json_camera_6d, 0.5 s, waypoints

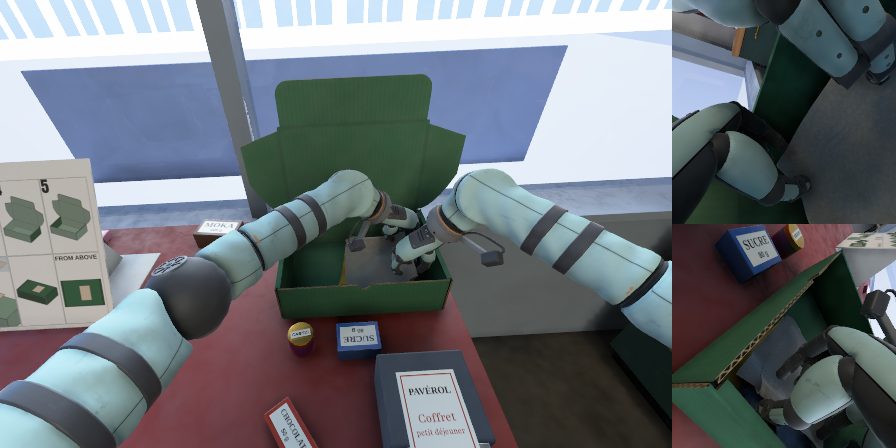R 142 89 571, 14 60 79, -99 14 6, 15, tips 12 20 104, 13 59 105, 5 37 62. L 142 28 648, 13 47 87, -99 14 7, 15, tips 13 -20 104, 12 -59 105, 6 -37 62. Base. Head 8 24. Camera 1277, -3 -78 -62
{"right": {"position": [0.142, 0.089, 0.571], "rotation": [0.072, 0.787, -0.613, -0.988, 0.140, 0.063], "gripper": 0.015, "thumb": [0.012, 0.020, 0.104], "index": [0.013, 0.059, 0.105], "middle": [0.005, 0.037, 0.062]}, "left": {"position": [0.142, 0.028, 0.648], "rotation": [0.089, 0.869, -0.487, -0.987, 0.143, 0.074], "gripper": 0.015, "thumb": [0.013, -0.020, 0.104], "index": [0.012, -0.059, 0.105], "middle": [0.006, -0.037, 0.062]}, "base": [0.000, 0.000, 0.000], "head": [0.139, 0.420]}

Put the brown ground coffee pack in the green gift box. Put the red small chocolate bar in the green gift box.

{"right": {"position": [0.149, 0.074, 0.559], "rotation": [0.072, 0.787, -0.613, -0.988, 0.140, 0.063], "gripper": 0.015, "thumb": [0.012, 0.020, 0.104], "index": [0.013, 0.058, 0.105], "middle": [0.005, 0.037, 0.062]}, "left": {"position": [0.150, 0.014, 0.635], "rotation": [0.090, 0.869, -0.487, -0.987, 0.143, 0.073], "gripper": 0.016, "thumb": [0.013, -0.020, 0.104], "index": [0.012, -0.059, 0.105], "middle": [0.006, -0.037, 0.062]}, "base": [0.000, 0.000, 0.000], "head": [0.139, 0.420]}
